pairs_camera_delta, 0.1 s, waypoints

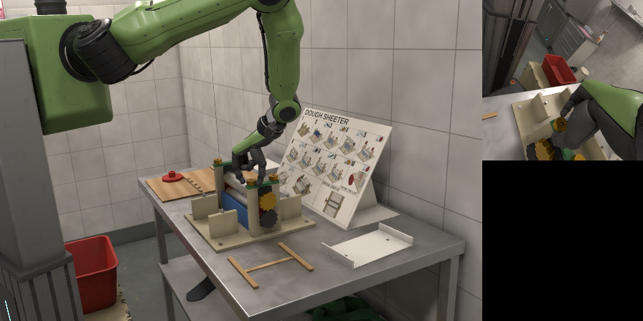R 24 49 1114, 11 93 35, -88 -7 48, 19, tips 15 23 124, 15 70 125, 7 44 74, -10 40 66. Base. Camera 533, -6 -96 -28

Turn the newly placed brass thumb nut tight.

position x=+1 y=+0 z=-1 rotation rx=+0.0 ry=+0.0 rz=-0.1 grip=-7 thumb thumb_x=-1 thumb_y=+7 thumb_z=+0 index index_x=+0 index_y=-7 index_z=+0 middle middle_x=+0 middle_y=+0 middle_z=+0 ring ring_x=+0 ring_y=+0 ring_z=-1 | base forward=+0 left=+0 turn_left=+0.0
